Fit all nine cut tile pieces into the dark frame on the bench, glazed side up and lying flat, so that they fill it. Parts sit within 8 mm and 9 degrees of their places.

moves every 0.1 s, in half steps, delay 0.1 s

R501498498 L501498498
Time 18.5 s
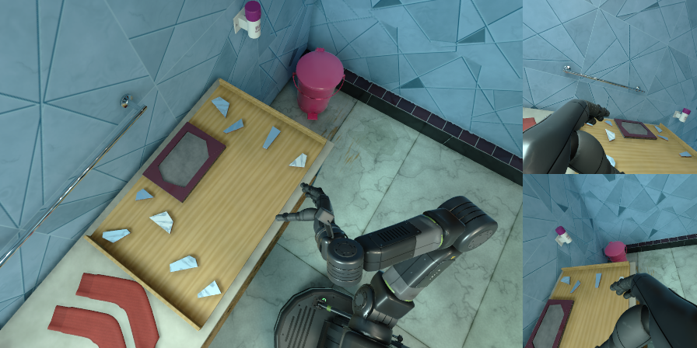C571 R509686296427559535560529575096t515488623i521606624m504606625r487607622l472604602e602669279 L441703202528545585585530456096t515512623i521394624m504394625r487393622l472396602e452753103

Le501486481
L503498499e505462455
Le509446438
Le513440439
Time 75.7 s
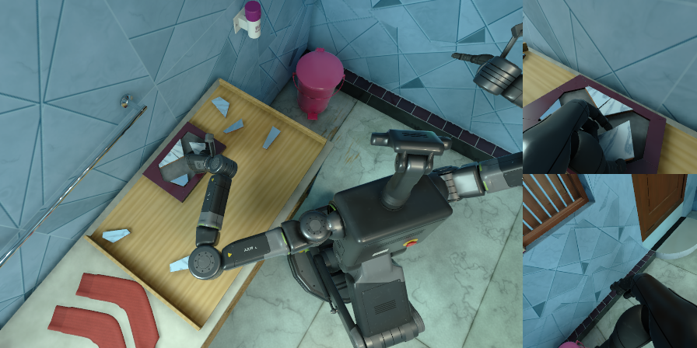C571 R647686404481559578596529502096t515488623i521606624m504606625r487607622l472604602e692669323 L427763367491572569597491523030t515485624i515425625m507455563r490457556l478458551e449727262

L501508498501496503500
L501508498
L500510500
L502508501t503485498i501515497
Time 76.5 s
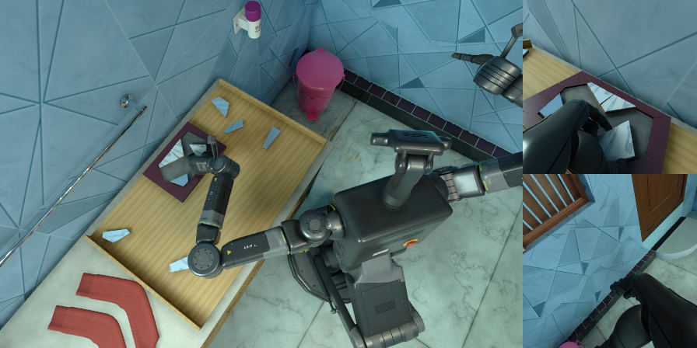C571 R647686405481559578596529502096t515488623i521606624m504606625r487607622l472604602e692669323 L427767367488572568597492525030t517485625i515425625m507455563r490457556l478458551e448727263

hold
hold
Lt500492499i501507499
L502496501497500501500t499500500i500501500
Lt500501500i500499500
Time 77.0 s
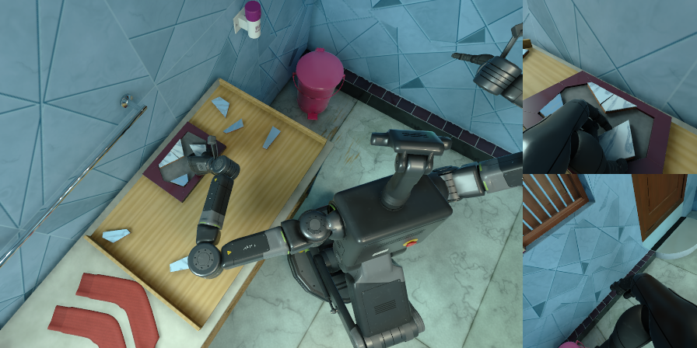C571 R647686405481559578596529502096t515488623i521606624m504606625r487607622l472604602e692669323 L427767366488572568597492525031t517485625i515425625m507455563r490457556l478458551e448727263

L502496501500500500500t500502500i500499500
L502490501t501502500i500498500
L499482497502498501500t501503500i500497500
L492470487503494502500t500508500i500491500m500501504r500502504l500500502
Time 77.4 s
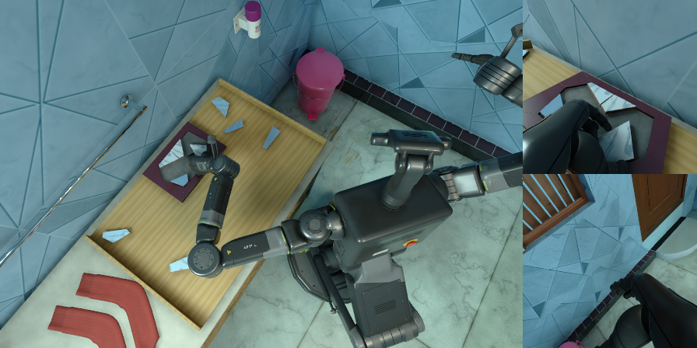C571 R647686404481559578596529502096t515488623i521606624m504606625r487607622l472604602e692669323 L427766367488572568596492525034t517488625i514423625m507455563r490457556l478458551e448727263

L478462472504490501500t499505500i501491500m500502507r500501504l500501503
L456464448508482503500m500502507r500502507l501502506
L440474429508474506500t499500500m500501507
L432484419510468507500r500500504l500500503e521502449
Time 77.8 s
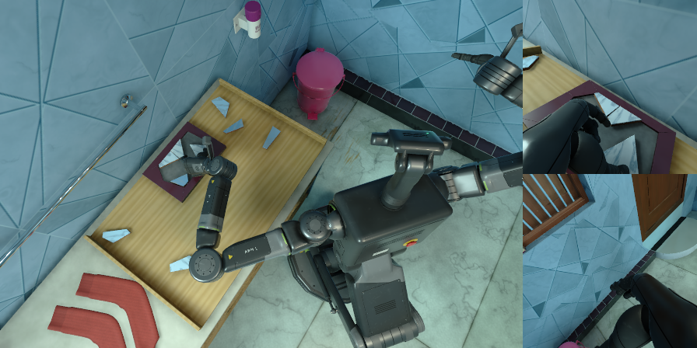C571 R647686405481559578596529501096t515488623i521606624m504606625r487607622l472604602e692669323 L422760361482570569595492532043t516493625i515414625m507457569r490459560l478460554e450726258

L428486418508468506500t499500500r500500502l500500502e521508452
L426490417507468507500m499499502r500500502l500500502
L429492419504468508500
L429494419501468506500r500500502
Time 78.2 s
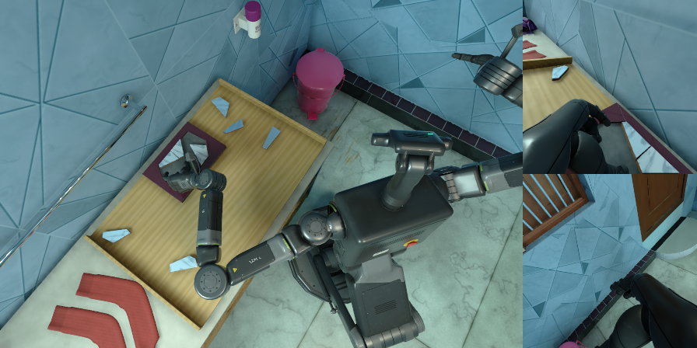C571 R647686404481559578596529502096t515488623i521606624m504606625r487607622l472604602e692669323 L404757342462564567584494554043t515493625i515413625m506457574r490459565l478460559e455727246

L427494420501468503500r500501501l500501501
L426496417499468502500
L428496418496468499500
L428496421492468497500
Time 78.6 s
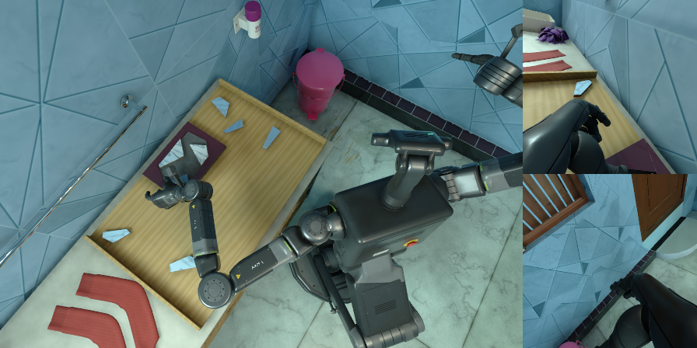C571 R647686404481559578596529502096t515488623i521606624m504606625r487607622l472604602e692669323 L391756327448563558572496569044t515493625i515413625m506456574r490460566l478461560e457727243

L427498423493468495500e497504505
L425500422492468494500e493506514
L425500422490468490500
L427502423489470488500
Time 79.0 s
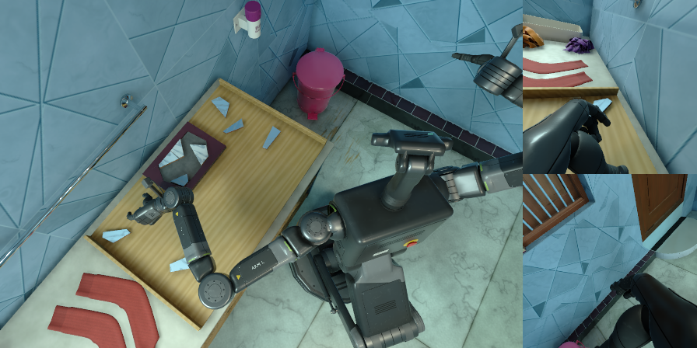C571 R647686404481559578596529502096t515488623i521606624m504606625r487607622l472604602e692670323 L373757308439568540553498585044t515493625i515413625m506456574r490460566l478461560e456727245

L428500426491470489500
L431508428492472487500
L443510441492476487500
L459512457494482491500
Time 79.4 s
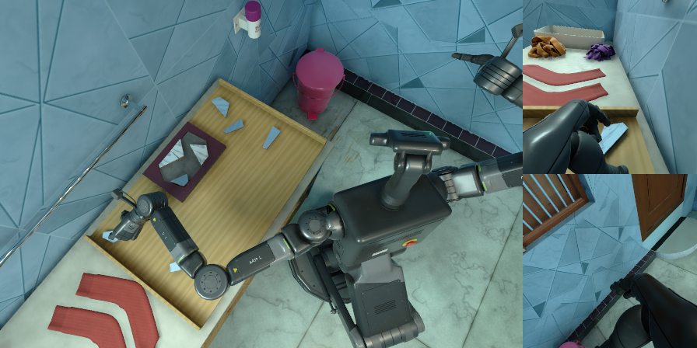C571 R646686404481559578596529502096t515488623i521606624m504606625r487607622l472604602e692670323 L359758293439575525536499593044t515493625i515413625m506456574r490460566l478461560e453727250

L473514472496488495500
L487508486
hold
hold
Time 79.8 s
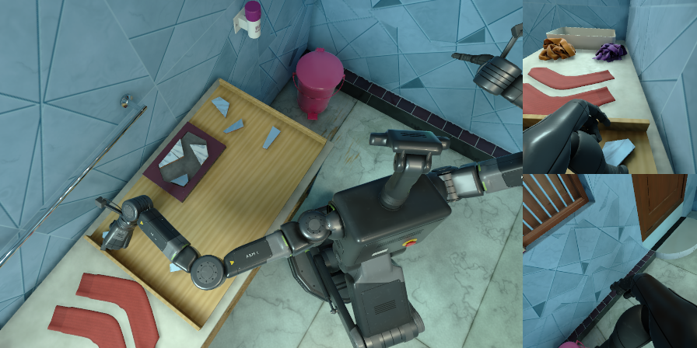C571 R646686404481559578596529502096t515488623i521606624m504606625r487607622l472604602e692670323 L353761286441579517528500596044t515493625i515413625m506456574r490460566l478461560e451727255

hold
L502498501
L501506503t500496500i500504500
L501518503
L499522504
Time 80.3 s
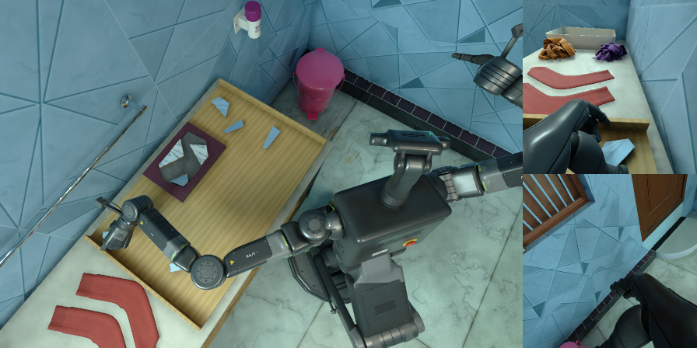C571 R647686404481559578596529502096t515488623i521606624m504606625r487607622l472604602e692670323 L353763287441579517528500596040t515491625i515416625m506456574r490460566l478461560e451727255

L499514502i500503500
L502514501t500494500i500507500m501500498r500499499l501499499
L503524499t500501500i500501500m501500500r500499500l501500500
L503530499t501500500
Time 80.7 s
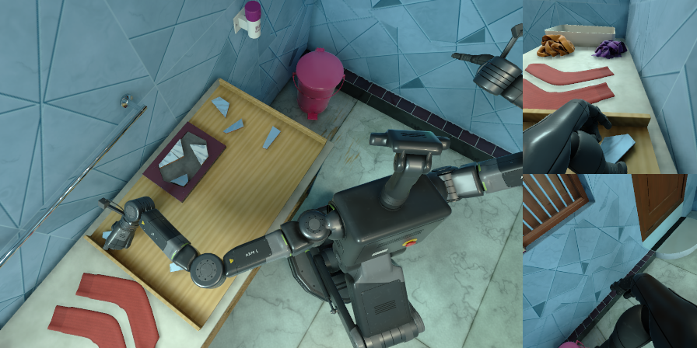C571 R647686404481559578596529502096t515488623i521606624m504606625r487607622l472604602e692670323 L353768287441579517528500596033t515487625i515421625m506456573r490459565l479461559e451727255

L502524501t500502500r500500501
L502514501i500498500
hold
hold
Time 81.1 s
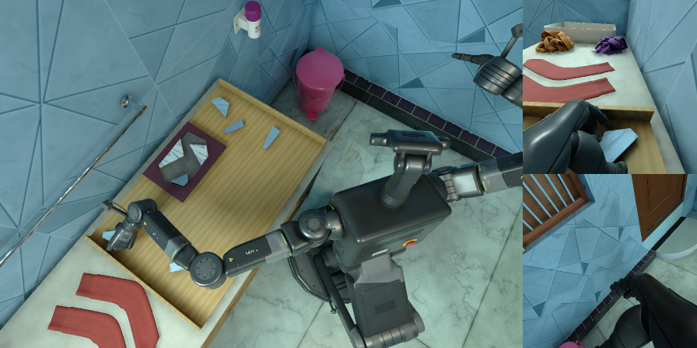C571 R647686404481559578596529502096t515488623i521606624m504606625r487607622l472604602e692670323 L353771287441579517528500596037t516489625i515418625m507456574r490460566l479461560e451727256

hold
L499500502498498499500t499497500i499503500
L499500502497498498500t499495500i499505500
hold
Li500505500
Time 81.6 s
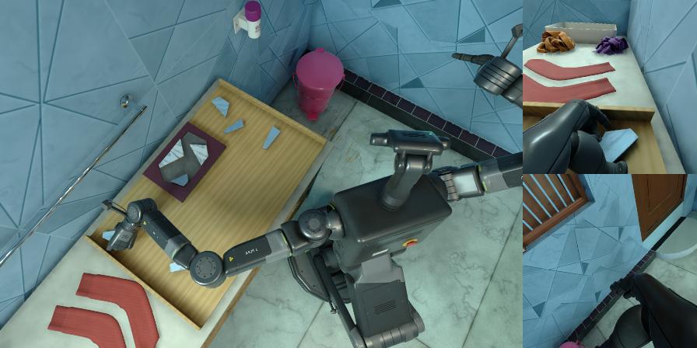C571 R647686404481559578596529502096t515488623i521606624m504606625r487607622l472604602e692670323 L353771287441579516527500596034t516488625i515420625m507456574r490460566l479461560e450727257

L502502501499500502500t499496500i500505500
Lt499496500i500505500
Lt499496500i500505500
Lt498495500i500506500
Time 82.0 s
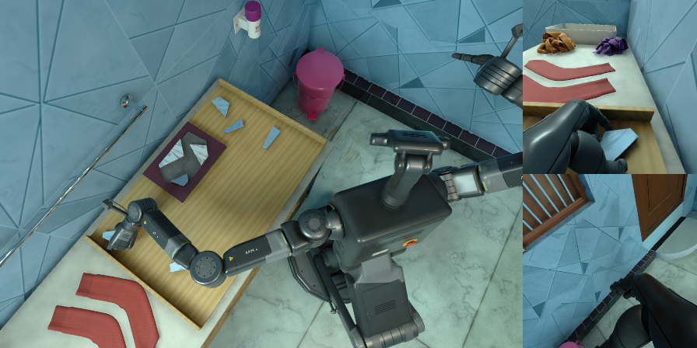C571 R647686404481559578596529502096t515488623i521606624m504606625r487607622l472604602e692670323 L353771287440579516527501596030t517485625i515424626m507456574r490460566l479461560e450727257

hold
L499500502t498495500i500506500
L501492503t498498499i500502499
L503482507500502500500t499493499i501507499m499500499r500500499l500500499
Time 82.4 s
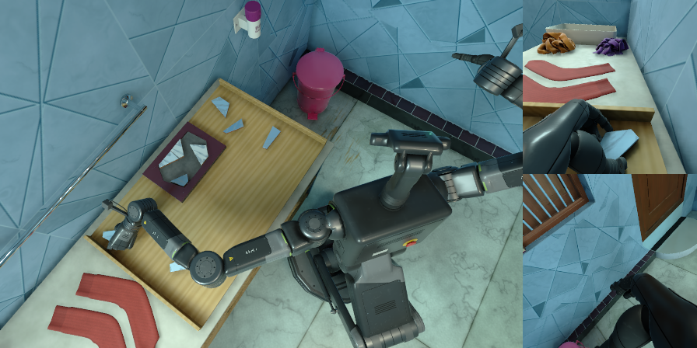C571 R647686404481559578596529502096t515488623i521606624m504606625r487607622l472604602e692670323 L353771286440579516527501596027t517483625i515427626m507456574r490460566l479461560e450727257

L514470519502504504500t500488497i501511497m500500497r500500497l500500497
L528462534504506508500t501491499i501509499l501500497
L543464557505512511500t500495499m500500497r500500497
L555472575505514513500t500497500i500503500m500500497r500500497l501500497
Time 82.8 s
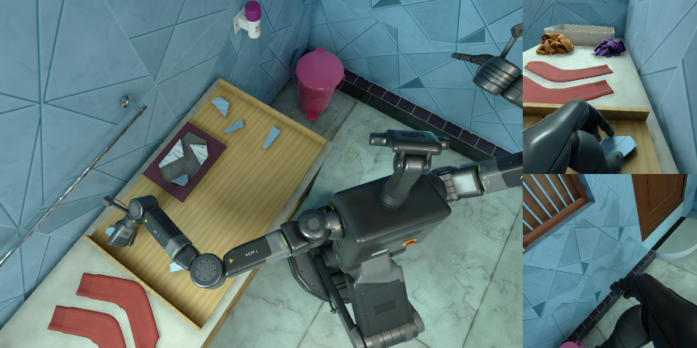C571 R646686404481559578596529502096t515488623i521606624m504606625r487607622l472604602e692670323 L356766291439577519530500595012t516474623i516437624m507456572r490460564l479461557e452726254

L558480584508516513500t499503501i499497501m500500503r500500503l499500503
L539488556506510509500t499499501i499501501
L517494521t499498501
Lt500496500i500504500
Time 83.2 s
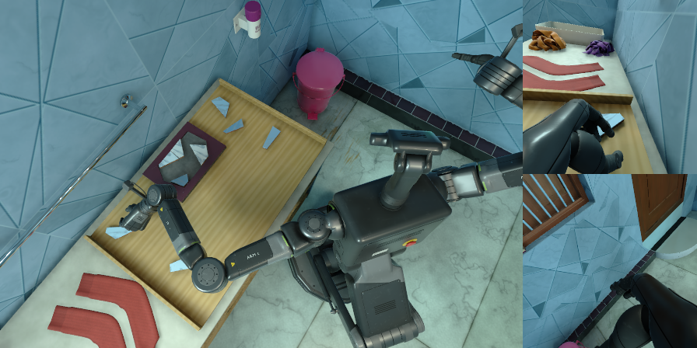C571 R647686404481559578596529501096t515488623i521606624m504606625r487607622l472604602e692670323 L365762305435571527538499593013t515474624i515436625m507456573r490460566l478461559e452726252

Lt500495500i501505500
Lt500495500i501505500
Li501504500
L502496501t500496500i500505500
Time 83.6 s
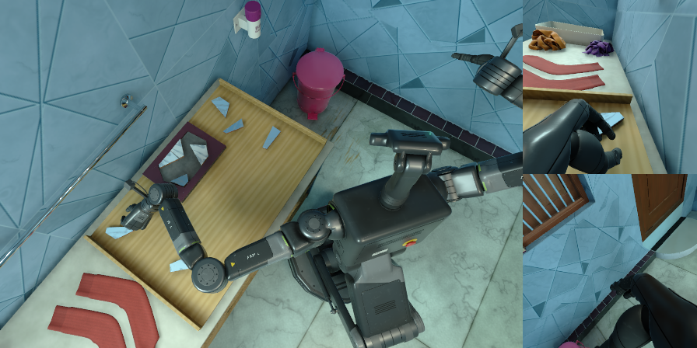C571 R646686404481559578596529502096t515488623i521606624m504606625r487607622l472604602e692670323 L365762305435571527538499593005t515469624i516441625m507456574r490460566l478461560e452726252

Lt500496500i500505500
Lt500496500i500505500
Lt500496500i501504500
L499496497t499503500i499494500
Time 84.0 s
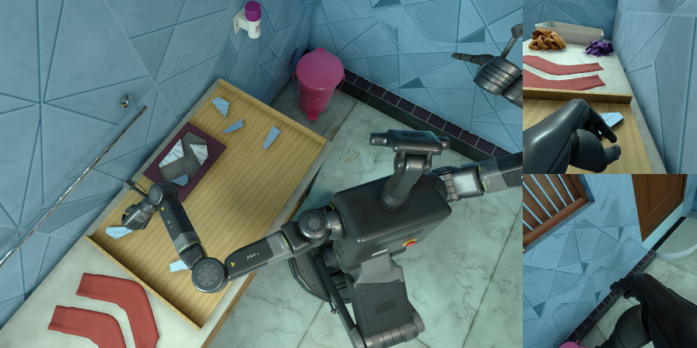C571 R646686404481559578596529502096t515488623i521606624m504606625r487607622l472604602e692670323 L365762305435571527538499593000t515464624i516447626m507456574r490460566l478461560e452726252

L494494491498500499500t500509500i499487500
L486494478498500496500t499515500i498480500
L476498464496500492500t500518500i499480500
L466502450495498489500t500519500i500481500
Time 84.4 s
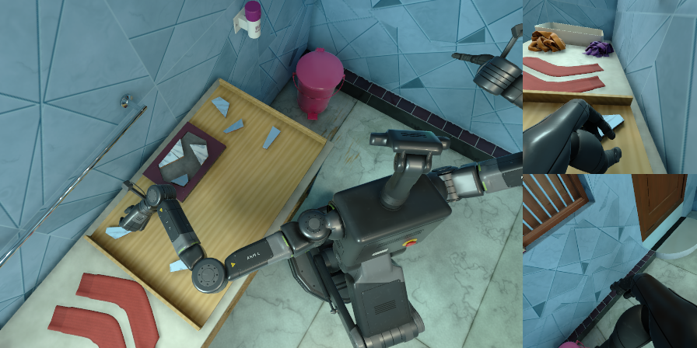C571 R647686404481559578596529502096t515488623i521606624m504606625r487607622l472604602e692670323 L364762303436572527538499592010t515471624i515436626m507456574r490460566l478461560e452726252

L463508448495498489500t500517500i500484500
L466512454496500492500t500511500
L475514466495500494500
L486512478496500495500
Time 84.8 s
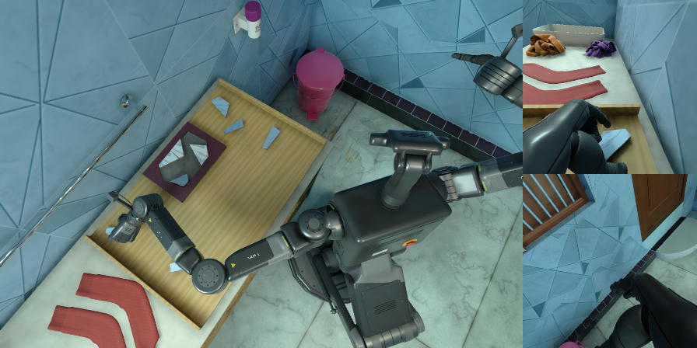C571 R646686404481559578596529502096t515488623i521606624m504606625r487607622l472604602e692670323 L356764292442578524538500593042t515492624i515414626m507456574r490460566l478461560e452726252

hold
L499500497
hold
hold
L502512501t500498500i500499500
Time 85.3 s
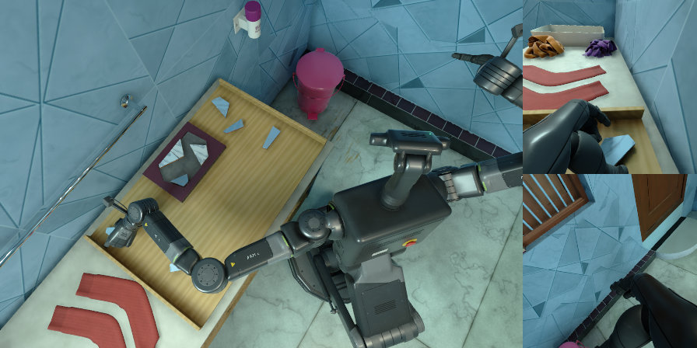C571 R647686404481559578596529502096t515488623i521606624m504606625r487607622l472604602e692670323 L354766290443579523537500593043t515493624i515414626m507456574r490460566l478461560e452726252

L502524501t500494500i500502500
L502526501
L502518501
L502510501t500497500i500503500
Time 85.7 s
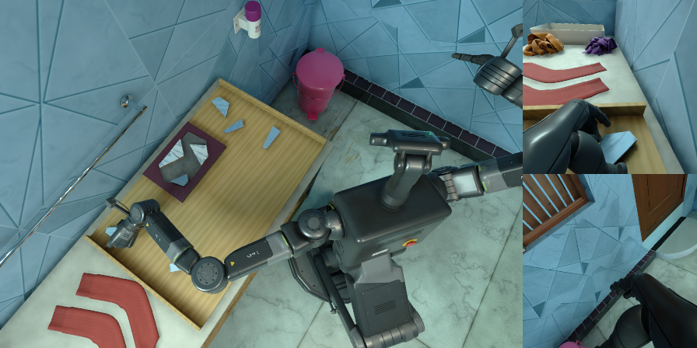C571 R646686404481559578596529502096t515488623i521606624m504606625r487607622l472604602e692670323 L354770290443579523537500593038t515489624i515415626m507456574r490460566l478461560e452726253

Lt500497500
Li500503500
Lt500497500i500503500
Lt500496500
Li500503500
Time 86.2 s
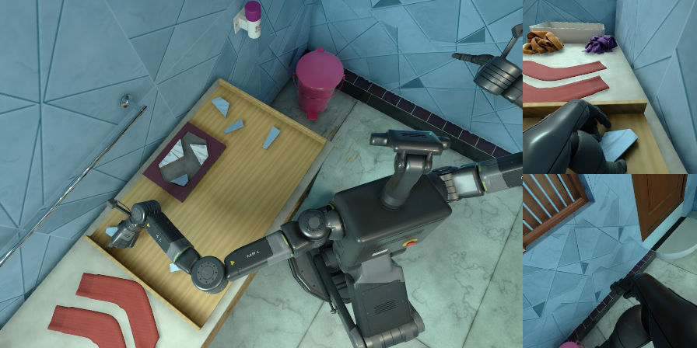C571 R647686404481559578596529502096t515488623i521606624m504606625r487607622l472604602e692670323 L354771290443579523537500593035t516486625i515417626m507456574r490460566l478461560e452726253

Lt499496500i500504500
Lt499496500
Li500504500
L501498503t499496500i500505500
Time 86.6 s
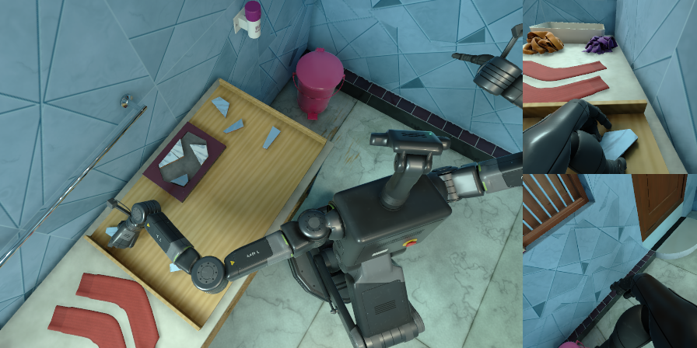C571 R647686404481559578596529502096t515488623i521606624m504606625r487607622l472604602e692670323 L354771290443579523537500593031t516483625i515419626m507456574r490460566l478461560e452726253

L501490503t499496500i500505500
L504480505t499495500i499506500
L516468519502502504500t500496500i500507500
L530462538504506508500t500495499i500507499
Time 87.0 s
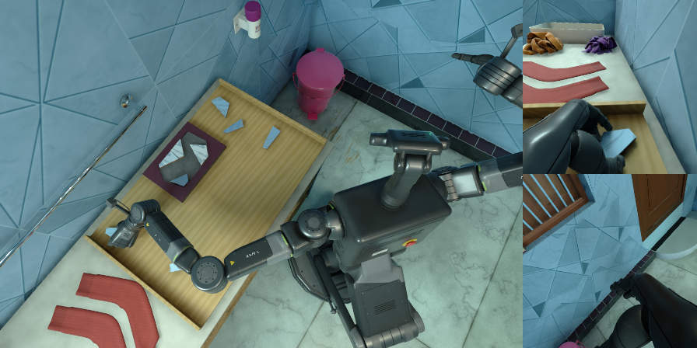C571 R646686404481559578596529502096t515488623i521606624m504606625r487607622l472604602e692670323 L355769290443579523537500593023t515479625i515425626m507456574r490460566l478461560e452725252

L546464563506510512500t500495499i500508499
L558470581510514514500i500507500
L567476593510516514500t500497500i500504500
L566482592510514514500i500505500
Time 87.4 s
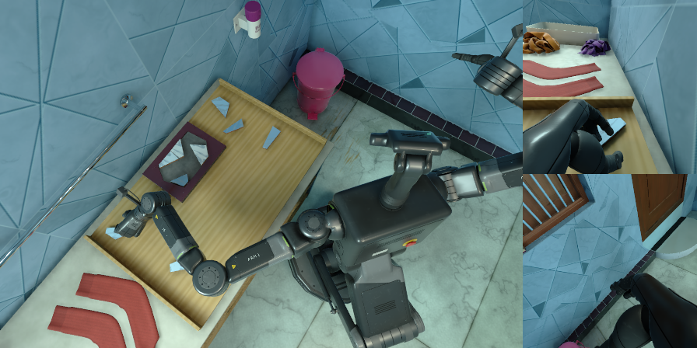C571 R647686404481559578596529501096t515488623i521606624m504606625r487607622l472604602e692670323 L364762304439572532545498589013t515474624i515434626m507456574r490460566l478461560e453725250

L568488595509516511500t499497501i500506500
L568490595509516508500t499497500
L566490594507516505500t500496500i501505500
L566492594505516503500t500495500i501506500
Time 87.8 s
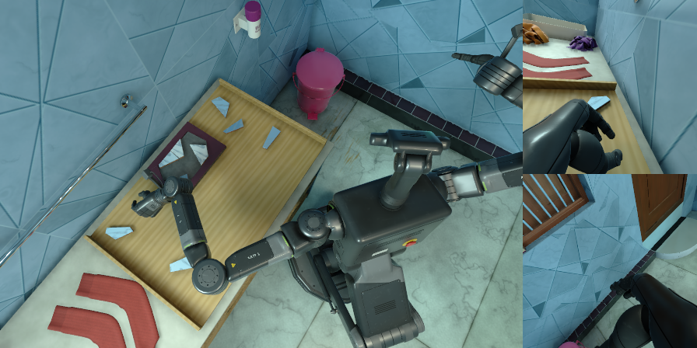C571 R646686404481559578596529501096t515488623i521606624m504606625r487607622l472604602e692670323 L378760323437565543554497584007t515470624i516440626m507456574r490460566l478461560e452725254

L567492597504516501500i501506500
L566494594502516497500t500495500i501506500
L565496596499516494500t500495500i500505500
L563498595497516493500t500495500
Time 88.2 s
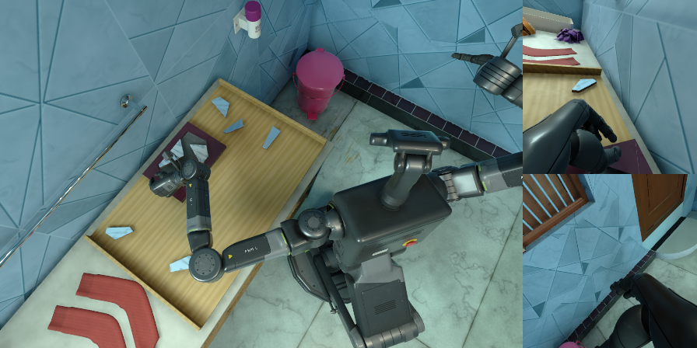C571 R646686404481559578596529501096t515488623i521606624m504606625r487607622l472604602e692670323 L391759343443565551563495577000t515465625i517447626m507456574r490460566l478461560e448727264

L565498596496516492500t500495500
L565498596494518488500t500495500e485502577
L563500595490518486500t500497499i500502499
L562500594490518486500t501492497i502509497m500500499r500500498l501499498
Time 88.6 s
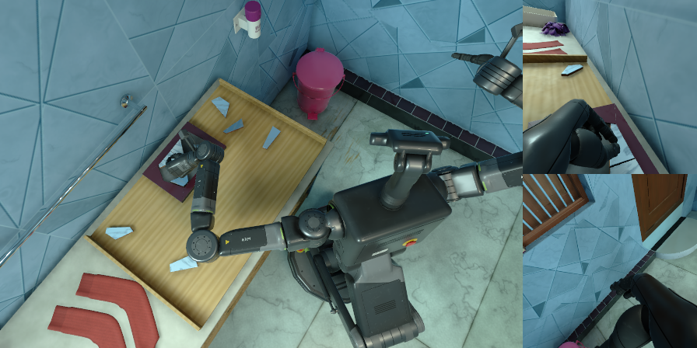C571 R646686405481559578596529501096t515488623i521606624m504606625r487607622l472604602e692670323 L405759363454570554571493570000t515461625i516448626m507456574r490460566l478461560e445728279

L560508585489516488500m500500497r500500497l501499497
L549510573491512489500t501495499i501505499
L537514555491510492500t500496499m500500497r500500497l500500498
L523514533495506494500m500500497r500500497l500500498
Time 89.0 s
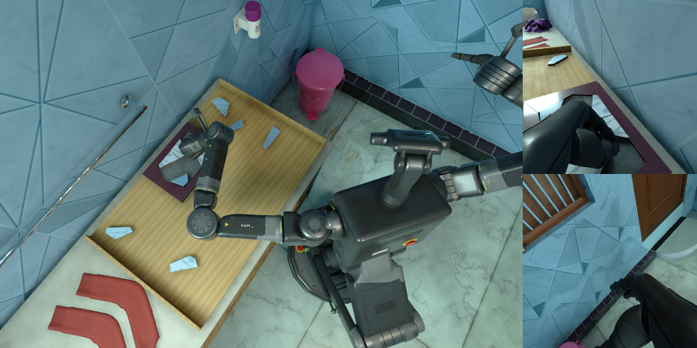C571 R647686405481559578596529501096t515488623i521606624m504606625r487607622l472604602e692670323 L416761379466578553577491563000t515460624i517449626m507456571r490460563l479460557e445729294

L513510516m500500497
Lr499499498
hold
hold
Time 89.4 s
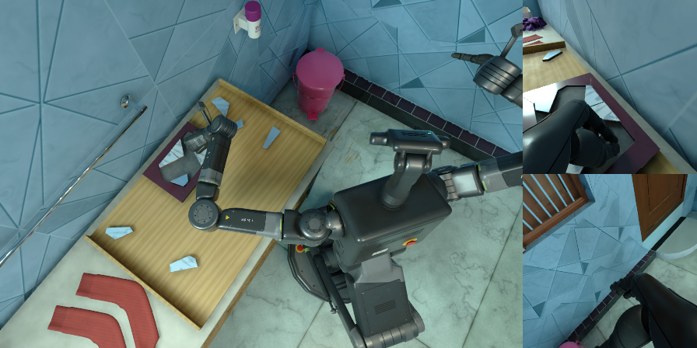C571 R647686405481559578596529501096t515488623i521606624m504606625r487607622l472604602e692670323 L419764383468579552578491562000t515461625i517450625m507456568r490459560l479460555e446729296

L501498498500502500500i500503499
L499496497t500496498
L494490488502498501500t500505500i499493501m500500501r500500501l500500501
L485482475504496505500t500521501i499478503m500500504r500501503l500500502
L475480456507492507500t500529500i498467501m499500506r501502504l500501504
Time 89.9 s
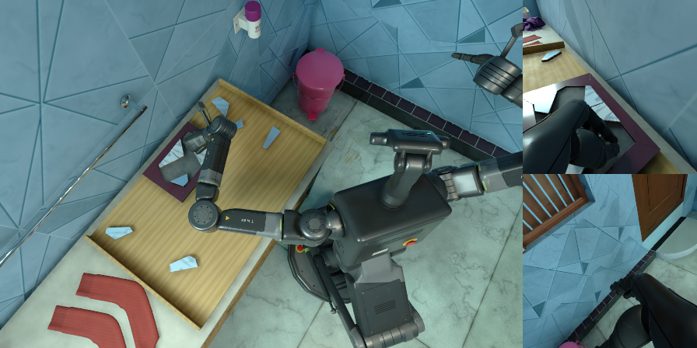C571 R647686405481559578596529501096t515488623i521606624m504606625r487607622l472604602e692670323 L418763382468579552579491561000t515462624i517449625m507456568r490459560l479460555e445729295

L464484439509490508500t500528499i499468499l501501503
L451488423509486511500t500517499i499479497r500500502l500500502
L444490412511484512500m500500501l500500501
L442494409510484514500t500502500i500497499r500499501
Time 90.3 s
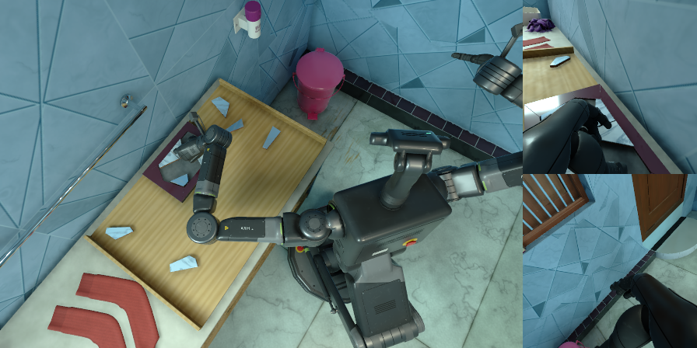C571 R647686405481559578596529502096t515488623i521606624m504606625r487607622l472604602e692670323 L410760371460574554575492566041t515492624i515416626m506456574r491461564l479461559e445729284

L440496407508484513500r500500501
L441496410506486512500i500501500r500500501
L441496410506486509500
L442498409503484507500
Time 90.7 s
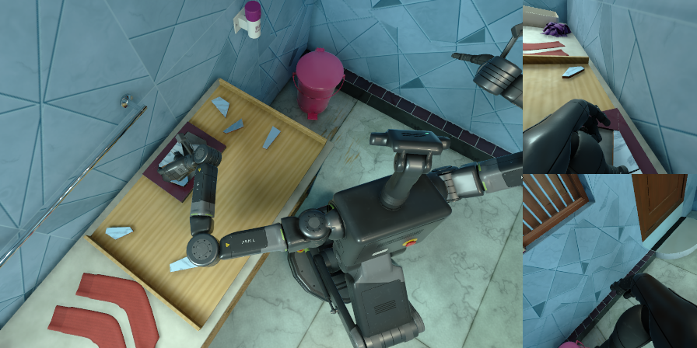C571 R647686405481559578596529502096t515488623i521606624m504606625r487607622l472604602e692670323 L397759352448566554568494573044t515494624i515413625m506456574r490460566l478461560e447728268

L441498410499484504500
L441500410498484503500e515498454
L441500413497486501500e517500458
L441500413497486498500e515500464
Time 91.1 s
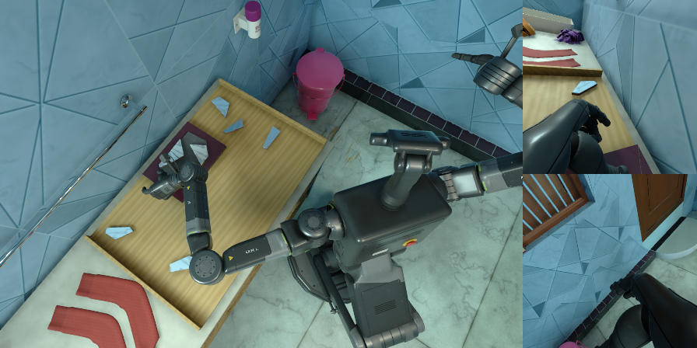C571 R647686404481559578596529502096t515488623i521606624m504606625r487607622l472604602e692670323 L383759331439564547558496581044t515494624i515413626m506456575r490460566l478461560e451726255

L439500412493486495500
L439502412492486494500
L439504412491486492500
L439506412491484489500
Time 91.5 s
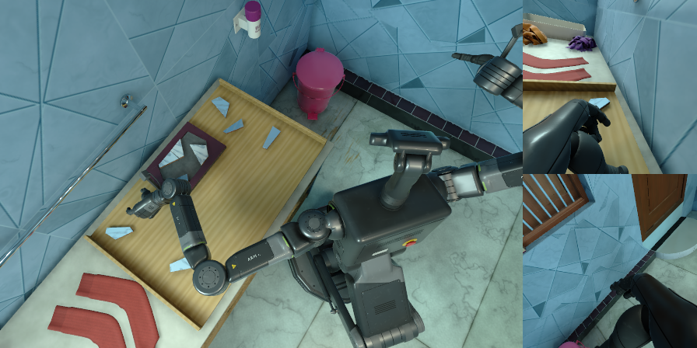C571 R646686404481559578596529502096t515488623i521606624m504606625r487607622l472604602e692670323 L370761313438568538550498586044t515494624i515413626m506456575r490460566l478461560e454725250

L440506415490484486500
L445508425489488488500
L452510435491490489500
L465514452494492491500
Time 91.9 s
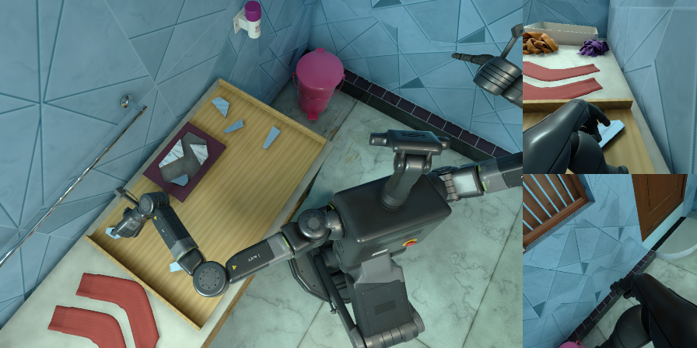C571 R646686404481559578596529502096t515488623i521606624m504606625r487607622l472604602e692670323 L358763296441576528542499591044t515494624i515413626m506456575r490460566l478461560e453725251

L478514468496494495500
L491510484
hold
hold
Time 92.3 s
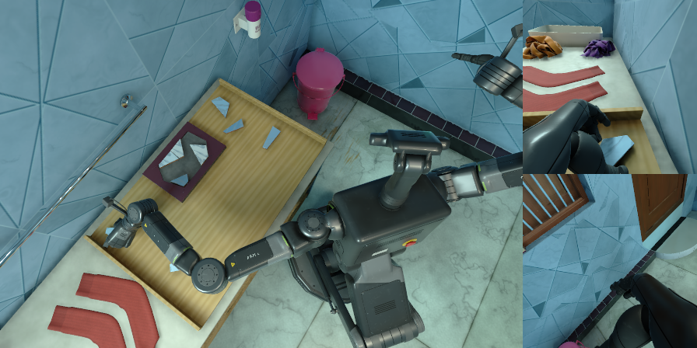C571 R646686404481559578596529502096t515488623i521606624m504606625r487607622l472604602e692670323 L354766289443579524539500592044t515494624i515413626m506456575r490460566l478461560e452725252

hold
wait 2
L502496504
hold
hold
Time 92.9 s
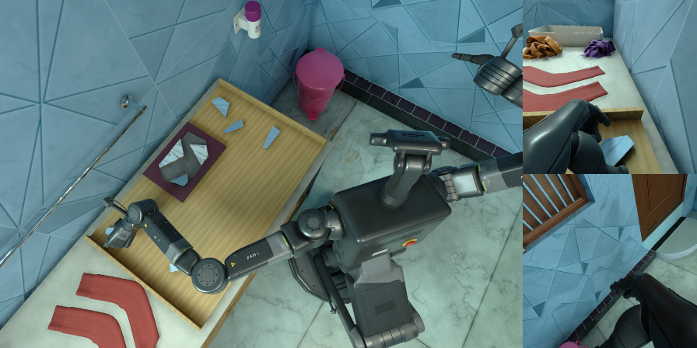C571 R646686404481559578596529502096t515488623i521606624m504606625r487607622l472604602e692670323 L354766290443579524539500592044t515494624i515413626m506456575r490460566l478461560e452725252

L502498501
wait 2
L503512499500498500500t500495500i500504500
L504526501500496500500
L504528501i500504500
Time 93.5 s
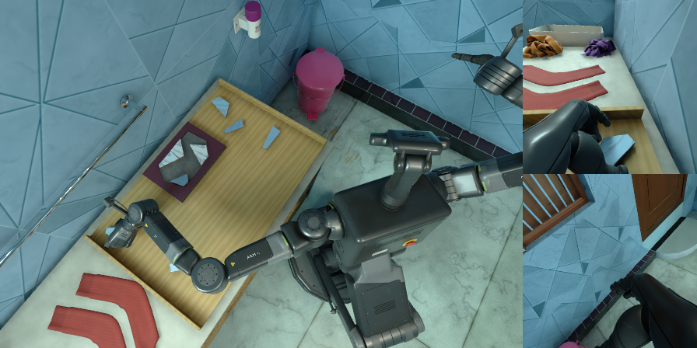C571 R647686404481559578596529502096t515488623i521606624m504606625r487607622l472604602e692670323 L354768289443579523538500593041t515492624i515415626m506456575r490460566l478461560e452725252

L502518501t500496500i500504500
L503510499t500496500i500505500
hold
Lt500496500i500505500
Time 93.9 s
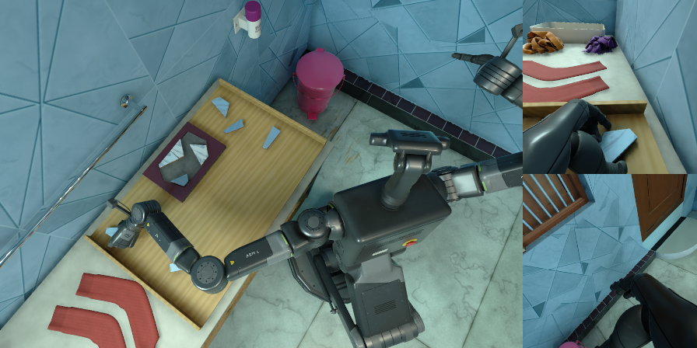C571 R647686404481559578596529502096t515488623i521606624m504606625r487607622l472604602e692670323 L354771289442579523537500593035t516487624i515419626m506456575r490460566l478461560e452725253

Lt499496500i500505500
Li500505500
Lt499496500i500505500
Lt499496500i500506500
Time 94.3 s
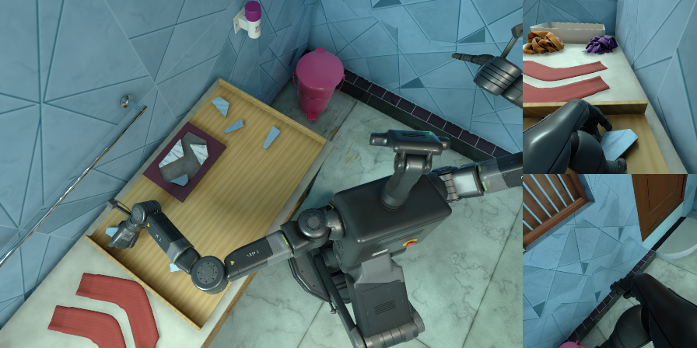C571 R647686404481559578596529502096t515488623i521606624m504606625r487607622l472604602e692670323 L355771289442579523537500593030t516485625i516424626m506456575r490460566l478461560e452725253

Lt499496500i499506500
Lt499495500i499506500
L501498503t499499500i499507500
L501492503t499498500i500505499
L503482507t500492499i501510498m500500498r500500499l501500499
